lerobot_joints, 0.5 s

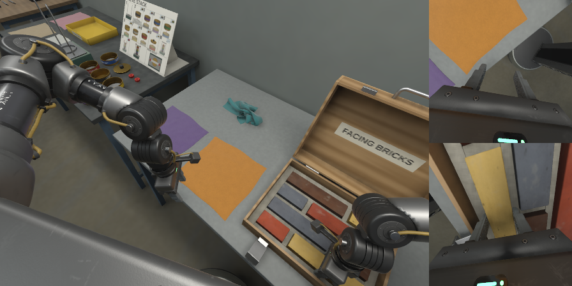R joints 73 37 -120 130 -66 -35 114, 301 -253 28, 0 0 -100, 91 -42 0, 50. L joints 88 40 -116 133 -59 -21 100, 362 210 119, 3 -19 -98, -97 -25 1, 60. Torso joints 858. Base. Head 17 52. Camera 122 22 707, 59 18 -78, 30 -96 0
{"right_j1.pos": 73.0, "right_j2.pos": 36.9, "right_j3.pos": -119.8, "right_j4.pos": 129.6, "right_j5.pos": -66.0, "right_j6.pos": -35.3, "right_j7.pos": 113.7, "right_grip.pos": 45, "left_j1.pos": 88.0, "left_j2.pos": 40.2, "left_j3.pos": -116.0, "left_j4.pos": 133.2, "left_j5.pos": -58.9, "left_j6.pos": -21.0, "left_j7.pos": 100.4, "left_grip.pos": 55, "t1.pos": 857.8, "forward.pos": 0.0, "left.pos": 0.0, "turn_left.pos": 0.0, "pan.pos": 17.2, "tilt.pos": 51.5}

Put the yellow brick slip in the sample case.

{"right_j1.pos": 73.0, "right_j2.pos": 36.8, "right_j3.pos": -119.8, "right_j4.pos": 129.5, "right_j5.pos": -66.0, "right_j6.pos": -35.3, "right_j7.pos": 113.7, "right_grip.pos": 59, "left_j1.pos": 88.0, "left_j2.pos": 40.2, "left_j3.pos": -116.0, "left_j4.pos": 133.2, "left_j5.pos": -58.9, "left_j6.pos": -21.0, "left_j7.pos": 100.4, "left_grip.pos": 55, "t1.pos": 857.8, "forward.pos": 0.0, "left.pos": 0.0, "turn_left.pos": 0.0, "pan.pos": 17.1, "tilt.pos": 51.5}
